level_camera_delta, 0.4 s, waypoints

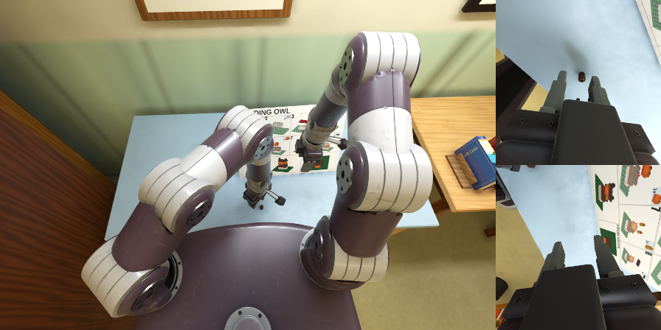R 194 713 402, 0 100 0, -1 0 100, 49. L 32 856 312, 0 100 0, 70 0 71, 38. Base. Camera 927, 0 88 48, 100 0 0

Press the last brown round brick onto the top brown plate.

R500500500500500500500 L522523500500500499500
